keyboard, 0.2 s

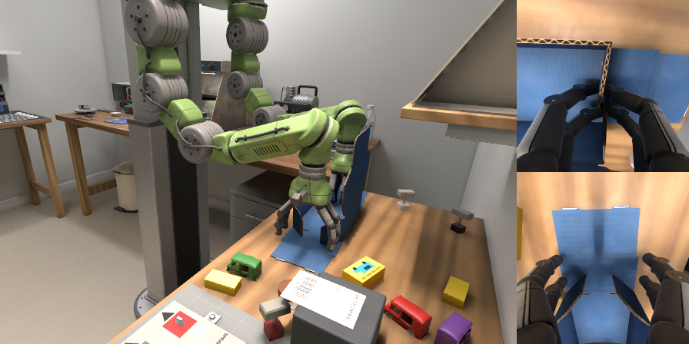R 128 385 629, 0 100 0, -87 0 49, 112, tips 19 -64 147, 18 64 147, -18 64 147, -18 -64 147. L 268 392 860, 1 100 0, 48 0 88, 0, tips 18 2 142, 18 -11 144, -18 -3 141, -18 10 144. Base. Camera 1199, 1 34 94, 100 -3 0

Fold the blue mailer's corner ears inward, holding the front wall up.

R> d3 w1 x14 thumb 0 3 -1 index 0 -7 -1 middle 0 -7 -1 ring 0 7 -1
